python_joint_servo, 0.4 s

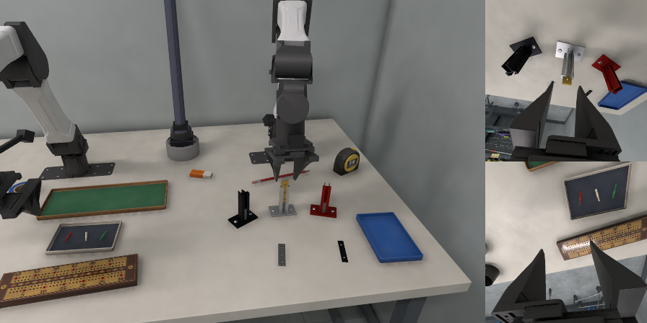R joints 0 25 73 82 89 3, 398 -297 127, 0 1 -100, 6 100 1, 75. L joints 13 -5 112 58 93 13, 324 240 108, 27 -1 -96, 0 100 -1, 40. Camera 967 58 548, -85 11 -52, 13 99 -1
right.servo_j([-0.003, 0.434, 1.269, 1.436, 1.559, 0.052])
right.gripper.move(0.075)
left.servo_j([0.224, -0.090, 1.953, 1.013, 1.625, 0.221])
left.gripper.move(0.040)

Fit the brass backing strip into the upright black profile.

left.servo_j([0.225, -0.087, 1.998, 0.964, 1.625, 0.222])
